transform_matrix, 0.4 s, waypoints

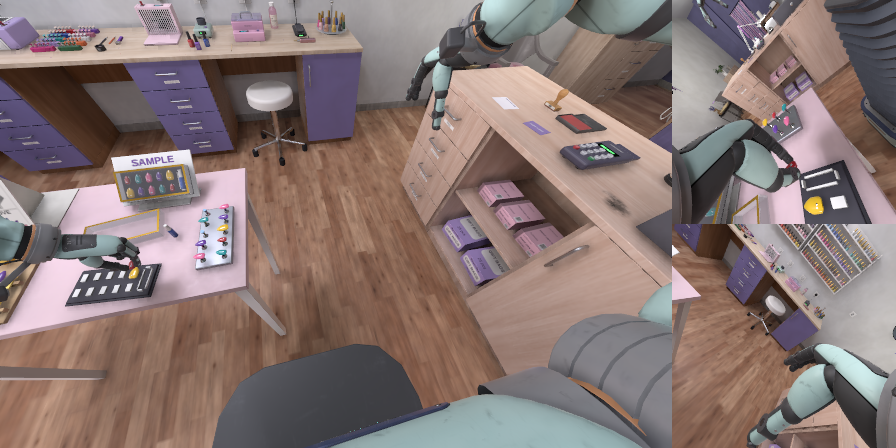R 500 -266 323, 0 0 -100, 100 0 0, 81, tips 13 -10 103, 18 89 104, 3 90 105. L 438 344 74, 1 0 -100, -31 95 0, 2, tips 13 -28 104, 13 -48 106, 6 -37 58. Base. Camera 151 -18 527, 55 -16 -82, -23 -97 4
right matrix: 0.000 1.000 -0.003 0.500 1.000 0.000 0.001 -0.266 0.001 -0.003 -1.000 0.323; gripper: 0.081; thumb: 0.013 -0.010 0.103; index: 0.018 0.089 0.104; middle: 0.003 0.090 0.105
left matrix: -0.952 -0.308 0.006 0.438 -0.308 0.952 0.002 0.344 -0.006 0.000 -1.000 0.074; gripper: 0.002; thumb: 0.013 -0.028 0.104; index: 0.013 -0.048 0.106; middle: 0.006 -0.037 0.058
base: 0.000 0.000 0.000

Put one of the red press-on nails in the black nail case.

right matrix: 0.000 1.000 -0.002 0.499 1.000 0.000 0.001 -0.267 0.001 -0.002 -1.000 0.323
left matrix: -0.998 0.062 0.002 0.415 0.062 0.998 -0.003 0.378 -0.002 -0.003 -1.000 0.050; gripper: 0.001; thumb: 0.014 -0.032 0.103; index: 0.014 -0.044 0.104
